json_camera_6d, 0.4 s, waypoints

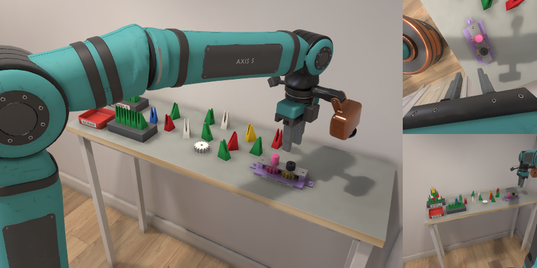R 222 21 799, 1 86 52, 71 -37 60, 36. Camera 587, -1 -86 -52
{"arm": {"position": [0.222, 0.021, 0.799], "rotation": [-0.703, -0.363, 0.612, 0.711, -0.369, 0.598], "gripper": 0.036}}

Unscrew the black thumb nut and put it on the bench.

{"arm": {"position": [0.236, 0.041, 0.847], "rotation": [0.145, -0.512, 0.847, 0.989, 0.070, -0.126], "gripper": 0.036}}
